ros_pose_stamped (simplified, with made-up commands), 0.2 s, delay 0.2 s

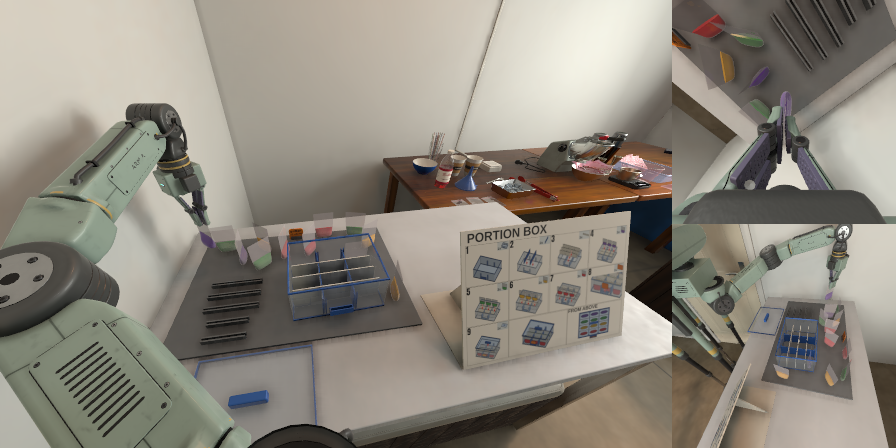R 829 151 189, 0 0 -100, -62 79 0, 2. Base. Camera 238 -30 542, 75 -27 -60, -34 -94 0
pose: {position: {x: 0.8286, y: 0.1508, z: 0.1892}, orientation: {x: -0.327, y: 0.945, z: -0.001, w: 0.001}}
gripper: {position: 0.0018}
base: {forward: 0.0000, left: 0.0000, turn_left: 0.000}

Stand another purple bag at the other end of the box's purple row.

pose: {position: {x: 0.7906, y: 0.0782, z: 0.2227}, orientation: {x: -0.456, y: 0.890, z: -0.001, w: 0.002}}
gripper: {position: 0.0020}
base: {forward: -0.0001, left: -0.0002, turn_left: 0.000}
